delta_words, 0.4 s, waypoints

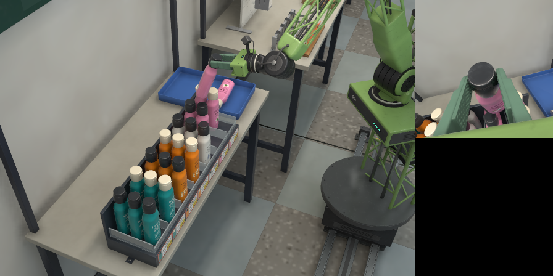R 25 933 1448, -88 20 43, 44 0 90, 38. Base. Camera 1374, 0 67 74, 100 0 0

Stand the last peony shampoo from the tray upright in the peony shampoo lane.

R up 1 away 2 tipaway 0 close 8 B509511521
